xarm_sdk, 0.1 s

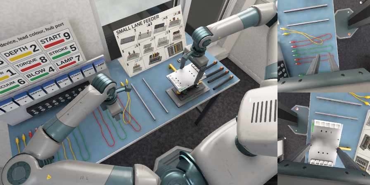R 470 -193 1027, 1 0 -100, 100 -1 1, 117. L 450 277 1040, 0 0 -100, -100 0 0, 32. Base. Camera 96 315 1775, 47 -23 -85, -50 -87 -4
right.set_servo_cartesian([470.4, -193.1, 1027.2, 179.7, 0.0, 89.7])
right.set_gripper_position(774)
left.set_servo_cartesian([449.7, 276.8, 1039.6, 180.0, -0.2, -89.7])
left.set_gripper_position(211)
base.move(0.0, 0.0, 0.0)

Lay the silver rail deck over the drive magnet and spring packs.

right.set_servo_cartesian([449.3, -223.8, 1004.6, 180.1, 0.1, 89.6])
right.set_gripper_position(708)
left.set_servo_cartesian([449.6, 276.8, 1039.7, 180.0, -0.1, -89.7])
